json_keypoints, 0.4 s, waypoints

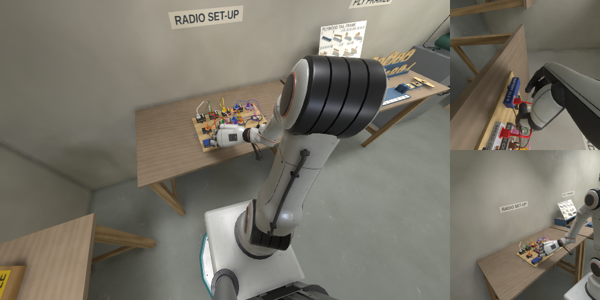R 544 25 79, 76 10 -65, -4 99 11, 19, tips 24 38 154, 24 95 156, 9 62 105, -14 57 94, -30 56 84. Base. Camera 12 138 715, 57 -14 -81, -25 -97 0
{"arm": {"points": [453.1, 13.1, 156.3, 544.7, 5.7, 76.8, 543.2, 44.3, 81.0], "thumb": [23.8, 38.3, 154.4], "index": [24.2, 95.2, 156.3], "middle": [9.1, 61.7, 105.0], "ring": [-14.2, 57.2, 93.5], "little": [-30.4, 56.1, 83.5]}, "base": [0.0, 0.0, 0.000]}

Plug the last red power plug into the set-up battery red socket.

{"arm": {"points": [421.3, -26.8, 181.6, 517.8, -31.6, 107.7, 513.3, 6.9, 109.6], "thumb": [24.1, 38.9, 154.5], "index": [24.4, 95.9, 156.6], "middle": [9.1, 61.7, 104.7], "ring": [-14.3, 57.7, 92.7], "little": [-30.4, 55.1, 84.5]}, "base": [0.0, -0.1, 0.000]}
